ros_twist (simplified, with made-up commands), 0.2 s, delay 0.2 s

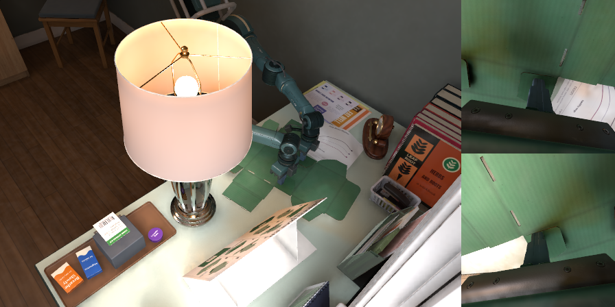R 638 -135 19, 0 -2 -100, 4 100 -2, 0. L 624 25 20, 0 1 -100, -14 99 1, 0. Base. Camera 1051 -916 1136, -43 50 -75, 72 70 5

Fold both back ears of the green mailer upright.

right_twist: {linear: {x: -0.012, y: 0.009, z: 0.190}, angular: {x: 0.00, y: 0.00, z: 0.00}}
right_gripper: {position: 0.000}
left_twist: {linear: {x: -0.021, y: -0.016, z: 0.160}, angular: {x: 0.01, y: 0.02, z: 0.00}}
left_gripper: {position: 0.000}
cmd_vel: {linear: {x: 0.000, y: 0.000}, angular: {z: 0.00}}
